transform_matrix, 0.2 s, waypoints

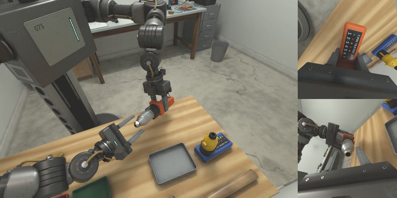R 536 -151 121, 26 95 -15, 68 -29 -67, 52. L 579 -7 86, 25 -22 -94, 93 -20 30, 46. Camera 733 -404 554, -33 63 -70, 91 40 -7
right matrix: 0.681 0.685 0.260 0.536 -0.067 -0.294 0.953 -0.151 0.729 -0.667 -0.154 0.121; gripper: 0.052
left matrix: 0.258 0.932 0.254 0.579 0.954 -0.205 -0.219 -0.007 -0.152 0.299 -0.942 0.086; gripper: 0.046

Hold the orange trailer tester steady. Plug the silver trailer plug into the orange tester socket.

right matrix: 0.681 0.685 0.257 0.536 -0.062 -0.296 0.953 -0.151 0.729 -0.665 -0.159 0.121; gripper: 0.001
left matrix: 0.258 0.932 0.254 0.579 0.953 -0.203 -0.224 -0.007 -0.157 0.300 -0.941 0.088; gripper: 0.035
